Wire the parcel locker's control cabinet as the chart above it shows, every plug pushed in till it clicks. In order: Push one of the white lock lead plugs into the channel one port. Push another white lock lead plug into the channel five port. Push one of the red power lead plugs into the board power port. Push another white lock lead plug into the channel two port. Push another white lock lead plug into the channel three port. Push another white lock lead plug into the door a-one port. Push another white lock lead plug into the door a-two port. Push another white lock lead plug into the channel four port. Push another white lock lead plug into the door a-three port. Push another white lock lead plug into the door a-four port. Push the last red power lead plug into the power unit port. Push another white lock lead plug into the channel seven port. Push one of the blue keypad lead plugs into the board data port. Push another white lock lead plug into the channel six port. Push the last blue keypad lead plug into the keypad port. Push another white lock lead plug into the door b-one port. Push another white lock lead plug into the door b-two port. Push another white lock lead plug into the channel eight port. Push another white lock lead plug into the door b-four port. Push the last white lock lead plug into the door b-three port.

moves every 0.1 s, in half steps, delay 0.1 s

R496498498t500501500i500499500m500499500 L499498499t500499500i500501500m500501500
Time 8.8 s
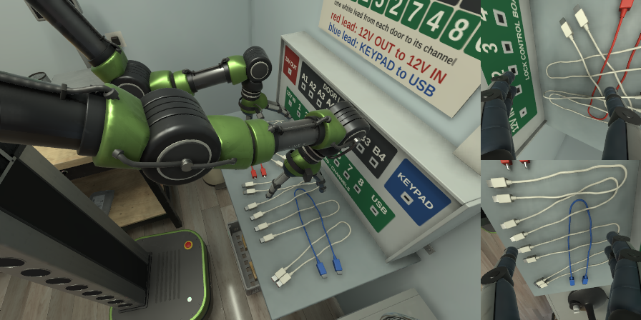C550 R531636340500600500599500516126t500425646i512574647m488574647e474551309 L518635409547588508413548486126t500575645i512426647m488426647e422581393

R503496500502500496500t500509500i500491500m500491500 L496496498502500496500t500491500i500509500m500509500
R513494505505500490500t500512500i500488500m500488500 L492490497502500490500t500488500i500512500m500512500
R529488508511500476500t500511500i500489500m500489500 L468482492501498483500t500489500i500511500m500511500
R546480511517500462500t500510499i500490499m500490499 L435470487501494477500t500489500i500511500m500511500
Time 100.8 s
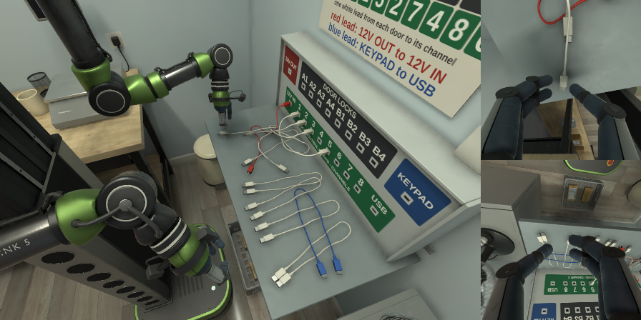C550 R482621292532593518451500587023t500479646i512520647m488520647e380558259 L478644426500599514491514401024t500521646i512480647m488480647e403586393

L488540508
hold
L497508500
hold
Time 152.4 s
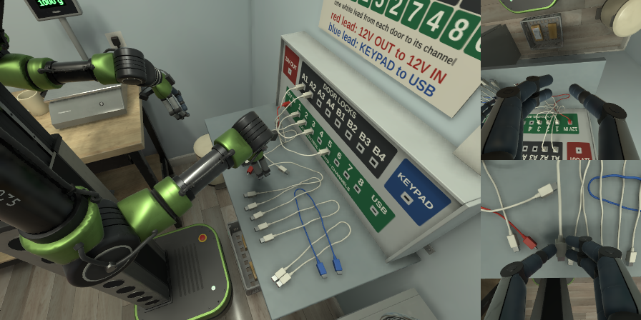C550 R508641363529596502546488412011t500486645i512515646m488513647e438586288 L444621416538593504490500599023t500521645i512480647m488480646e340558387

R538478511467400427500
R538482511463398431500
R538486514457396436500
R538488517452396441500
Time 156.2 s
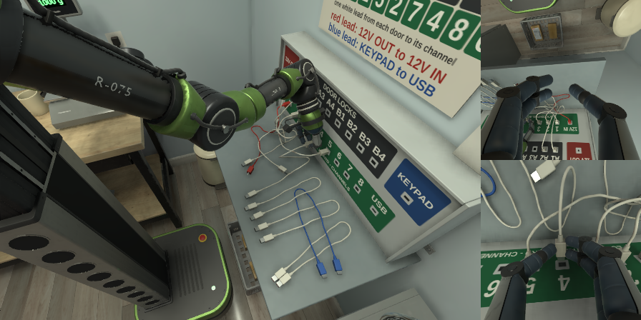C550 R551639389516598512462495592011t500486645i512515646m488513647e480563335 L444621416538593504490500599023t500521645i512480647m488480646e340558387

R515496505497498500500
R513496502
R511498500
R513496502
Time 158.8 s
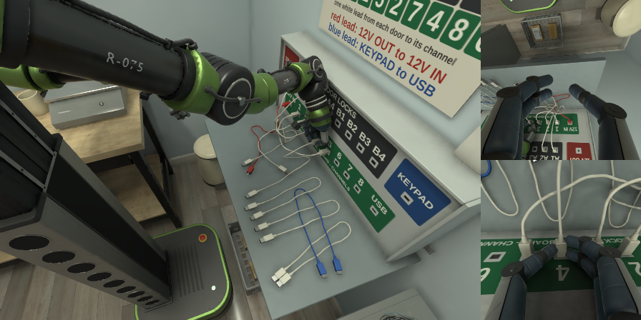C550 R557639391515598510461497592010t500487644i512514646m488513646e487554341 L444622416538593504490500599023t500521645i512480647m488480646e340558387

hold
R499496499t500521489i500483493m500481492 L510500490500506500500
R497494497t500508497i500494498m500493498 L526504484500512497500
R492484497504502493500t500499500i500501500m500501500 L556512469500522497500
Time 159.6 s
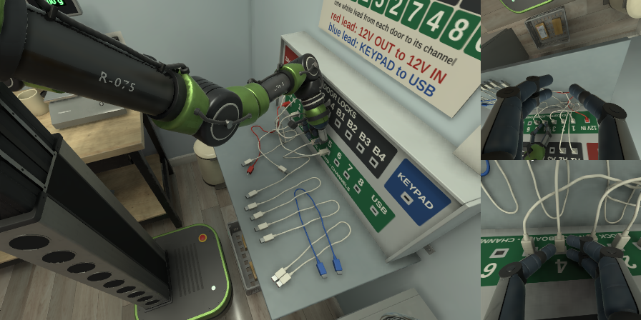C550 R555635391523596515461495592015t500484644i512517646m488516647e481562336 L457625410540592497507500600023t500521645i512480647m488480646e346564395

R430460443533490471500t500497500i500502500m500504499 L601532438500536500500
R411460419534482468500t500497501m500503500 L612538433501538501500
R394464393531478468500t500497501 L625546426501544504500
R384466373523474472500 L637550421504548507500
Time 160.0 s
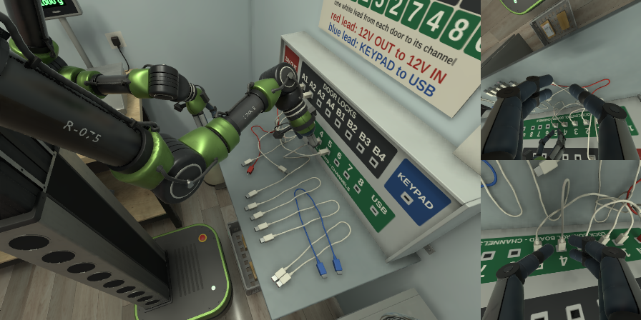C550 R544628383536587533454486588022t500481645i512519646m488520646e463578317 L474631400538592490527500596023t500521645i512480647m488480646e360574400

R381470359513474479500 L644554417505552511500
R384476351503476486500 L650558417508552514500
R389482347496480490500 L652560420511552517500
R393486342490484493500 L655560426512552519500
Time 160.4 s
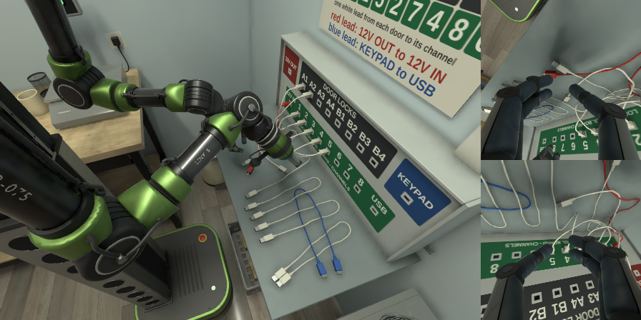C550 R527624362540581544441486580024t500479645i512519646m488520647e440586290 L496640387528595484552499585023t500521645i512480647m488480646e383583398

R395488341486488497500 L650556441511546520500
R396490340483492499500 L640546459509532519500
R399490340481498504500 L617532478505516514500
R400492341481502507500 L586518496504506510500
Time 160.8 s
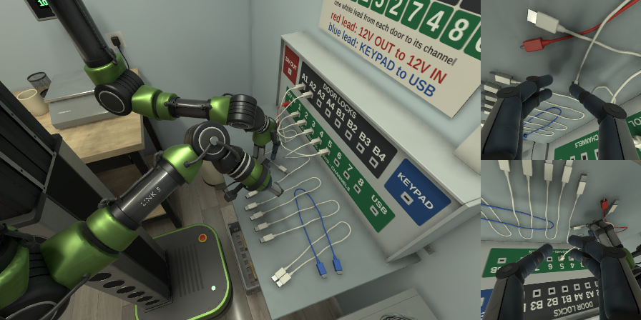C550 R511622337538583541436492576024t500479645i512519646m488520647e420581268 L519649378514598485570501571023t500521645i512480647m488480646e412586393

R402492343481508509500 L554508504501500507500
R400494344480514511500 L528502507
R405494353481518512500
R412494369483522514500 Lt500501501
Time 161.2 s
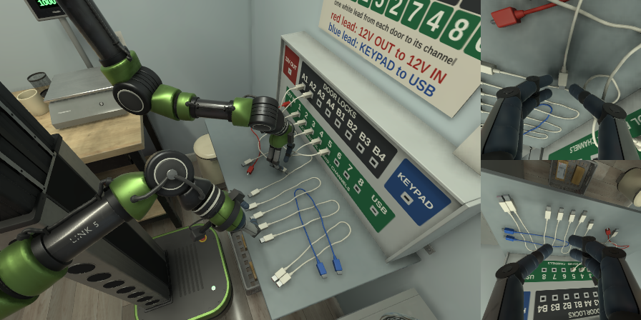C550 R496621312536588531440497580024t500479645i512519646m488520647e400570256 L528651378509598485571504571023t500520645i512480647m488480646e426583390

R427496393487522512500
R446496425490518510500
R465498451493514507500
R481500474
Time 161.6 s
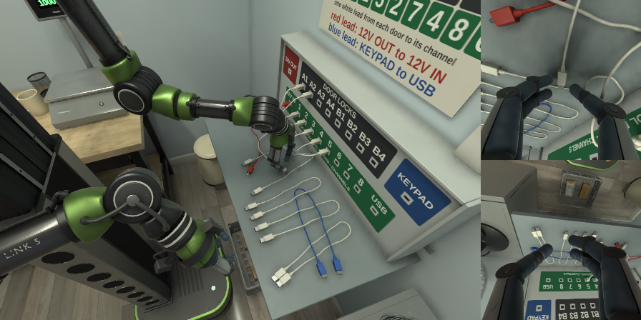C550 R484621295533592521448499586024t500479645i512519646m488520647e383560257 L529651378509598485571504571024t500521646i512480647m488480646e427583390

hold
hold
hold
hold
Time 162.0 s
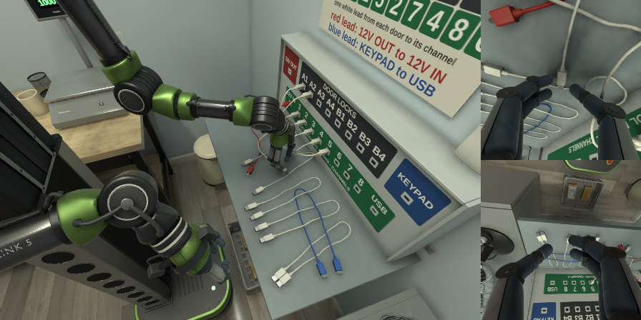C550 R483621293532593519451500587024t500479645i512519646m488520647e380558258 L529651378509598485571504571024t500521646i512480647m488480646e427583390

Lt500500499
hold
R499498501
R498498504
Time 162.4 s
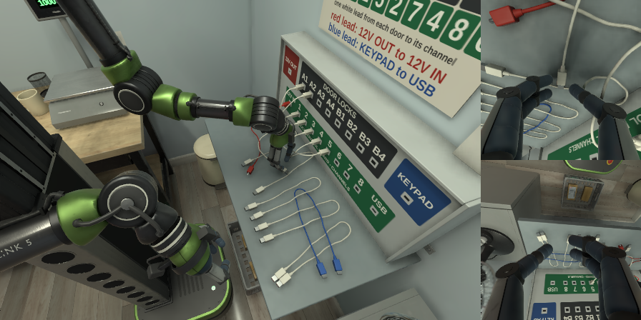C550 R483621292532593518451500587024t500479645i512519646m488520647e381558258 L529651378509598485571504571024t500521645i512480647m488480646e427583390

L497498503
hold
hold
hold
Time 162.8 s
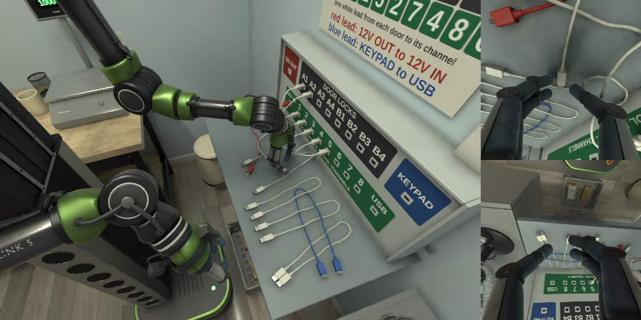C550 R483621293532593519451500587024t500479645i512519646m488520647e381558257 L529651379509598485571504571024t500521645i512480647m488480646e427583390

L497512500500500497500t500498500i500502499m500502500
L497524500i500504499
L497536500i500501500
L497538500t500496499i500504499m500503499
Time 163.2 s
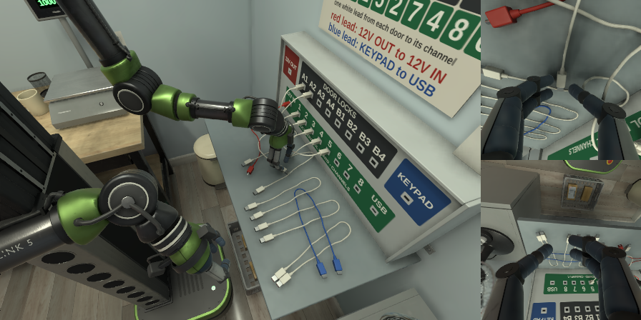C550 R483621293532593519451500587024t500479645i512519646m488520647e381558257 L528654379510598485571503571020t500519645i512482646m488482646e427583390

L499532501t500501500i500499500m500499500
L497526500t500501500m500500501
Lt500502501m500499501
hold
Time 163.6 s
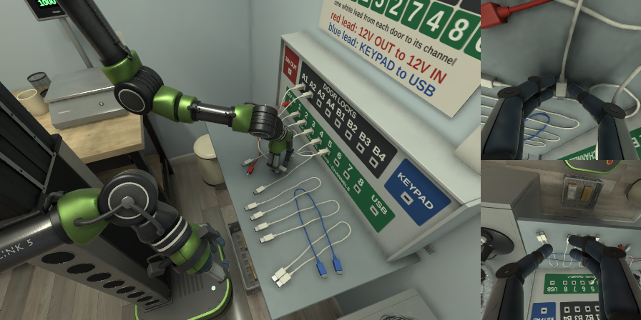C550 R483621293532593519451500587024t500479645i512519646m488520647e381558257 L528658379511598485571503571020t500519645i512482646m488482647e427583390

hold
L499502501i500499501
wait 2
Lt500496500i500503501m500506500
L499504501
Lt500495500i500504500
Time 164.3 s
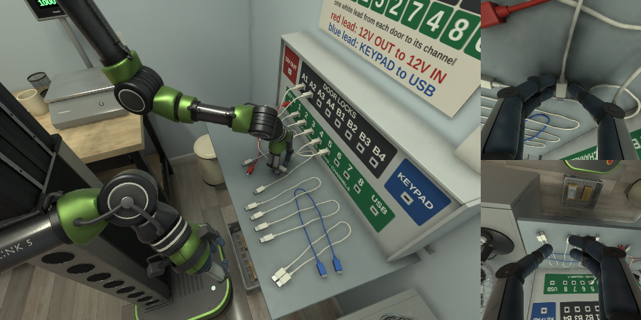C550 R483621293532593519451500587024t500479645i512519646m488520647e381558257 L528658379511598485571503571019t500519645i512482646m488482647e428583390

Lt500495500i500505500m500506499
Lt500501500m500501499
Lt500501500i500502500
Lt500493497i500505498m500507497
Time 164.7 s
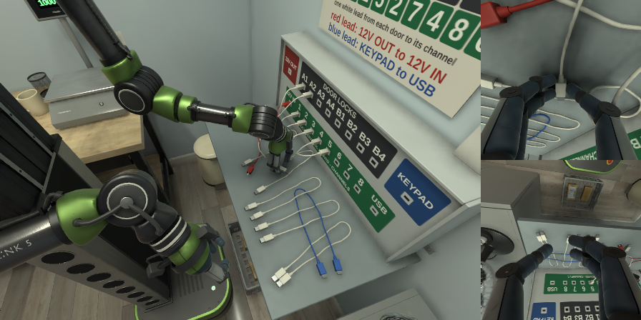C550 R483621293532593519451500587024t500479645i512519646m488520647e381558257 L528658378510598485571503571013t500516646i512484647m488486647e428583390

Lt500485494i500509497m500512496
Lt500481491i500513495m500515494
Li500512496
Lt500483493
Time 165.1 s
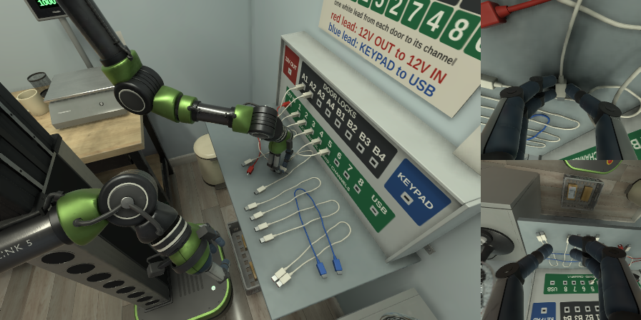C550 R483621293532593519451500587024t500479645i512519646m488520647e381558257 L528658378510598485571503571010t500514644i512485646m488487647e428583390

hold
hold
L499502501
L499496501500500497500
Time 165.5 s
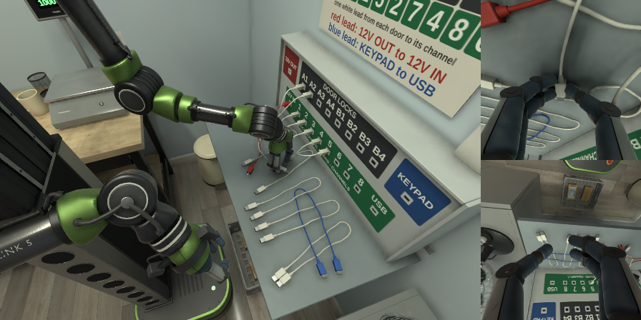C550 R483621293532593519451500587024t500479645i512519646m488520647e381558257 L528658379510598485571503571010t500514645i512485646m488487647e428583390

L497482503500500494500
L497458503499500487500
L497428506496498479500t500489496i500508497m500511496
L500396514494490473500
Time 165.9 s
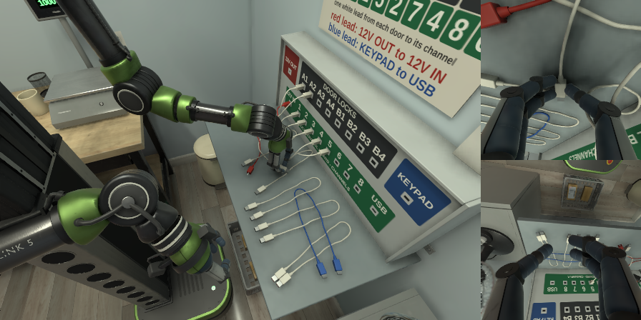C550 R483621293532593518451500587024t500479645i512519646m488520647e381558257 L529655379514598485571501571010t500514645i512485646m488487647e424584391

L504366524491476473500
L513346540488454478500t500487495i500510497m500512496
L522336556483428488500t500485494i500511496m500513495
L535346569480404499500t500483492i500512495m500515494
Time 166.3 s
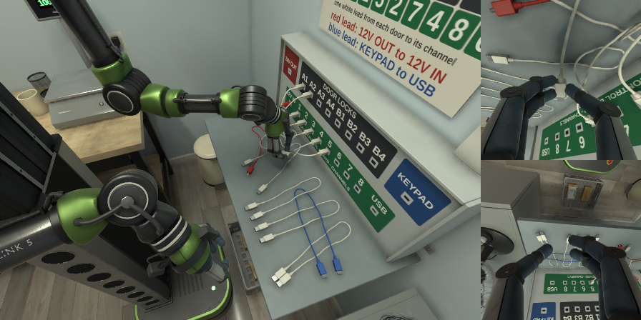C550 R483621293532593519451500587024t500479645i512519646m488520647e381558257 L530637382528595484563495578011t500514645i512485646m488487647e418585392

L549364578480388511500t500484493
L563390578482386519500
L573418574489398527500
L572444562495422527500
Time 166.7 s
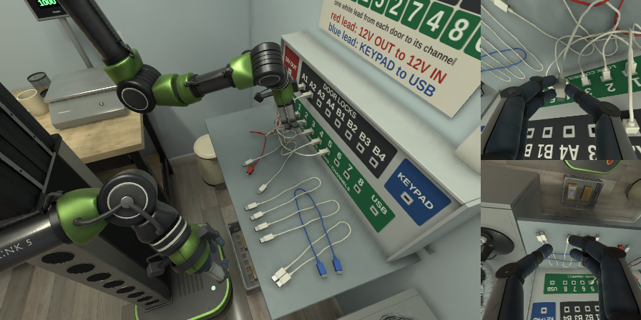C550 R483621293532593518451500587024t500479645i512519646m488520647e381558257 L538614395533594492506507600010t500514645i512485646m488487647e439580391

L562466546499450523500
L543482528501474516500
Lt500489496i500508497m500511496
hold
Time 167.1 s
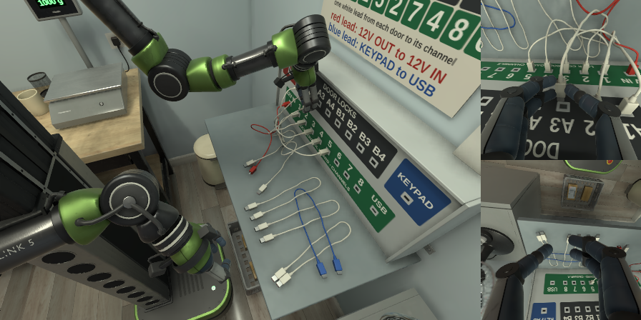C550 R483621293532593518451500587024t500479645i512519646m488520647e381558257 L547609402523597498478507597010t500514645i512485646m488487647e455572391

hold
L499498501
hold
hold
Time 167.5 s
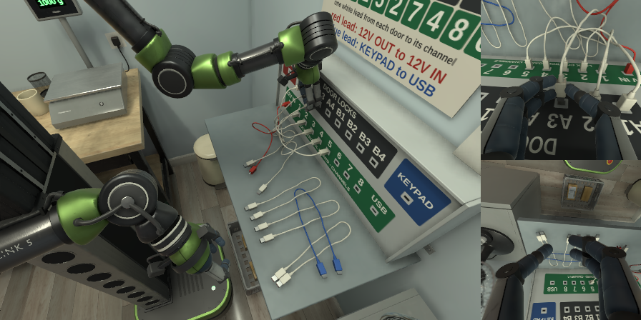C550 R483621293532593519451500587024t500479645i512519646m488520647e381558257 L548609402522598499477506597011t500514645i512485646m488487647e455572391

L501498504499502499500
L503498506499504499500
L505498506
L507500504499504499500
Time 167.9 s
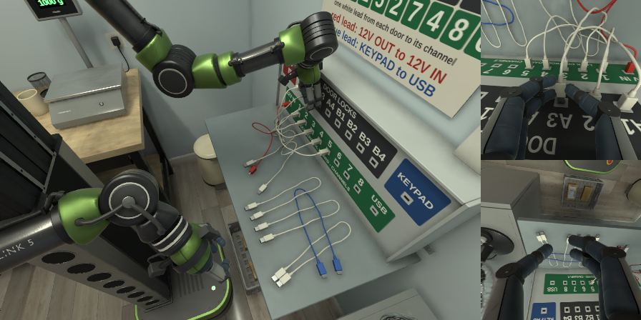C550 R483621293532593518451500587024t500479645i512519646m488520647e381558257 L548609402522598498478507597011t500514645i512485646m488487647e456572391

L510498505
L511498506
L511498506
R497500500 L511498506
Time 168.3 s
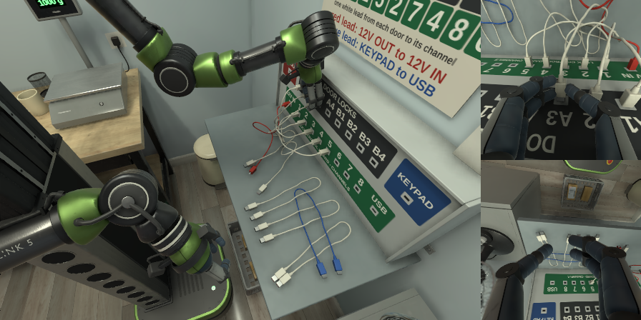C550 R483621293532593518451500587024t500479645i512519646m488520647e381558257 L550609403522597497480507598011t500514645i512485646m488487647e457571392

Lt500487494i500510496m500512495
Lt500485494i500511496m500514495
Lt500483493i500512496m500515494
Lt500484493
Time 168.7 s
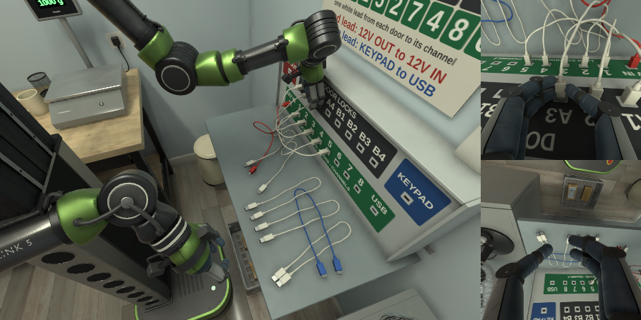C550 R483621293532593519451500587024t500479645i512519646m488520647e381558257 L551609404522597497480507598010t500514645i512485646m488487647e458570392

Li500513495
hold
Lt500481491i500516494m500518493
L504498502t500473485i500522490m500524488
L506498503t500472483i500523489m500525487
L513498505
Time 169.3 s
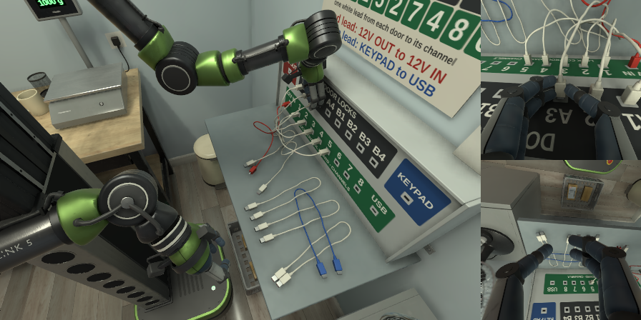C550 R483621293532593519451500587024t500479645i512519646m488520647e381558257 L551609404522597497480507598009t500513644i512485646m488487647e458570392

L518498508m500526487
L525498509
L528498509
L527498508
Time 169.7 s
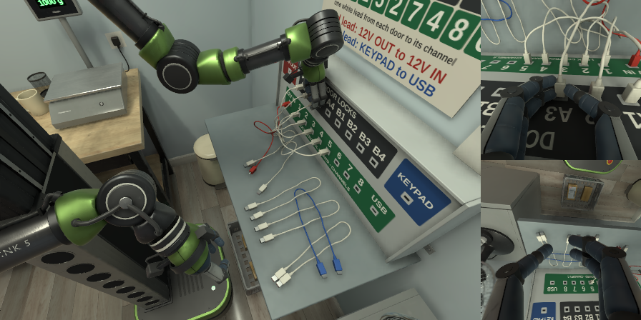C550 R482621293532593519451500587024t500479645i512519646m488520647e381558257 L553609404522598497480507598009t500512644i512485646m488487647e459569392

L521498508
L510498505
R506500503500500500500 L501498501502498496500
L499498501
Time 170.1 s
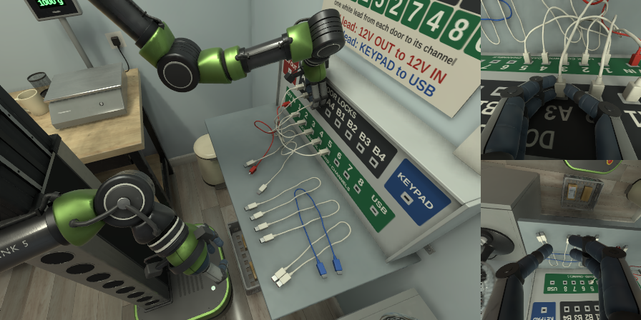C550 R482621293533593519451500587024t500479645i512519646m488520647e381558257 L553609404521598497480507598009t500512644i512485646m488487647e460568392

hold
hold
R497500500 L500498500
hold
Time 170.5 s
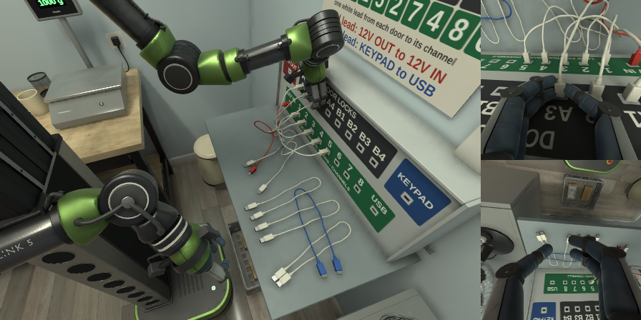C550 R483621293532593519451500587024t500479645i512519646m488520647e381558257 L553609404522597497480507598009t500512644i512485646m488487647e459569392

hold
L500498500t500479489i500518492m500520491
L497496500t500492497i500506498m500507498
L492486500500500492500t500501500i500499500m500499500
L483474497498500483500t500502500i500498500m500498500
L459458489491492464500t500503500i500497500m500497500
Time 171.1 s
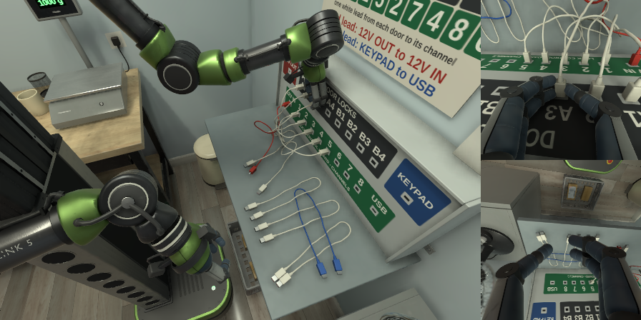C550 R483621293532593519451500587024t500479645i512519646m488520647e381558257 L552608404524597498480507598013t500515644i512484646m488486648e457571392

L433448481480480447500t500503500i500497500m500496500
L413454478464458432500m500494500
L407466475444436426500t500503500m500496499
L412482476429418430500t500503501
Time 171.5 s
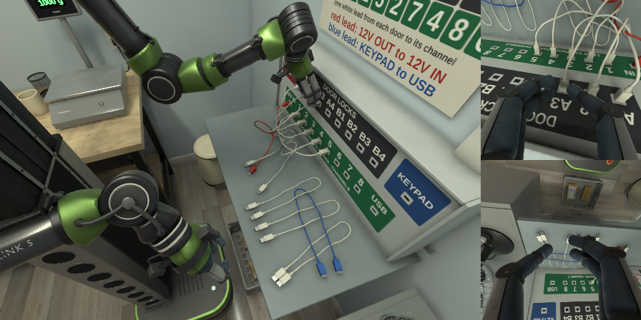C550 R483621293532593519451500587024t500479645i512519646m488520647e381558257 L546602401546588493474521594018t500517644i512481646m488482647e443578392

L417494476417408441500
L426504476411402452500t500502501
L430510475406400465500
L433516475406398476500
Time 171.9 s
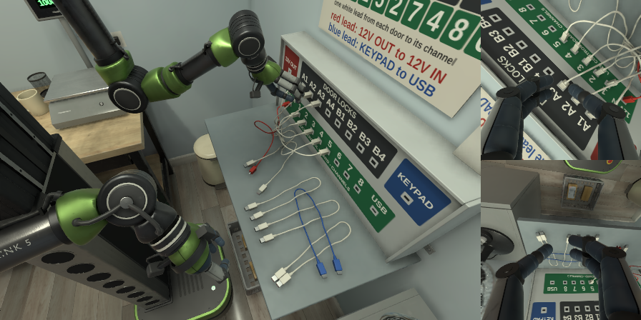C550 R483621293533593519451500587024t500479645i512519646m488520647e381558257 L533599397578563492453566558023t500520645i512481647m488480646e419585394

L434520474403396487500
L436526475404396497500
L440530477404394508500
L443538477406394520500
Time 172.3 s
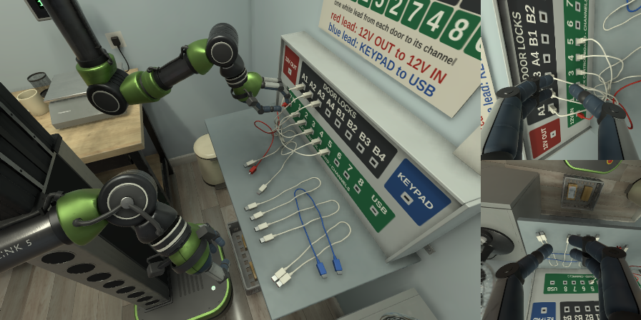C550 R483621293533593519451500587024t500479645i512519646m488520647e381558257 L524602394584553508448584488023t500521645i512481647m488480646e405586394

L446544477409396528500
L447554479411396540500
L448566480414398548500
L451580480419398560500
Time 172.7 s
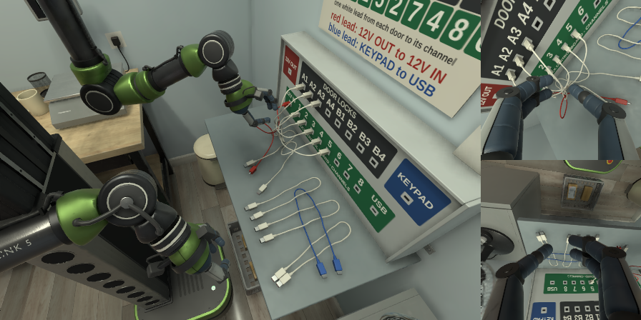C550 R483621293533593519451500587024t500479645i512519646m488520647e381558257 L515609390567571522465556425023t500521645i512481647m488480646e401586394

L454600480427404569500
L459624483438416577500
L465644486452432581500
L476646489469456573500
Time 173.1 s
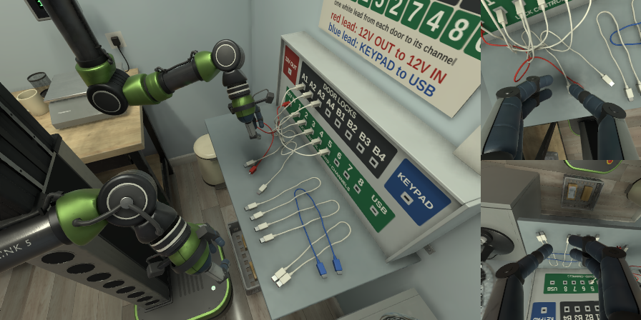C550 R483621293533593519451500587024t500479645i512519646m488520647e381558257 L506624387527595513501513401023t500521645i512481647m488480646e407586394

L485634492483476560500
L492602497492490544500
L496570498495498530500
L497540500497500517500
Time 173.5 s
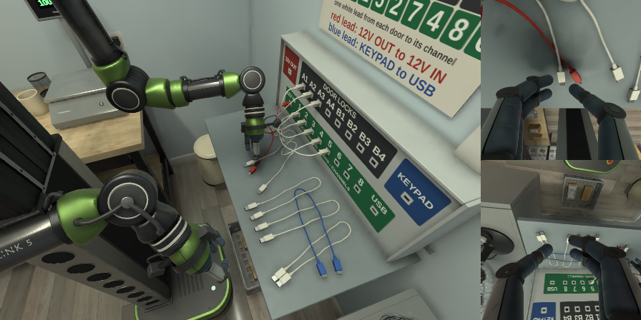C550 R483621293533593519451500587024t500479645i512519646m488520647e381558257 L503646385490600501518503402023t500521645i512481647m488480646e419585395

hold
L497506500500500503500
hold
hold
